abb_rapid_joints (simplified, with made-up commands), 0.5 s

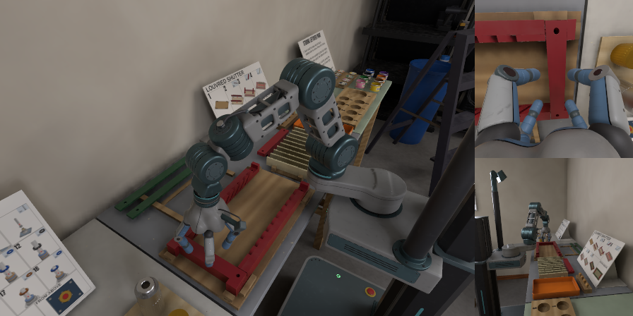R joints -15 -50 25 97 -2 55 24, 393 429 80, 1 7 -100, 74 67 5, 74, tips 0 -47 157, 47 0 157, 0 46 157, -46 0 158. Torso joints 585. Base. Camera 84 774 696, 43 -68 -59, -84 -54 1
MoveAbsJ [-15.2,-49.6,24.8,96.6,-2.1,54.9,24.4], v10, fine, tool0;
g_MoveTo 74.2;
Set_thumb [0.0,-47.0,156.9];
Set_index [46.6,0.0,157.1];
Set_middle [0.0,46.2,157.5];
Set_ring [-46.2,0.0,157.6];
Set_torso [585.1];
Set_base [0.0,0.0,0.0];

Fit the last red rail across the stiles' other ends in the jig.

MoveAbsJ [-6.3,-51.8,12.8,110.9,-1.5,53.4,31.1], v300, fine, tool0;
g_MoveTo 74.1;
Set_thumb [0.0,-46.9,157.2];
Set_index [46.0,0.0,157.3];
Set_middle [0.0,46.6,157.2];
Set_ring [-46.2,0.0,157.3];
Set_base [0.1,0.0,0.0];
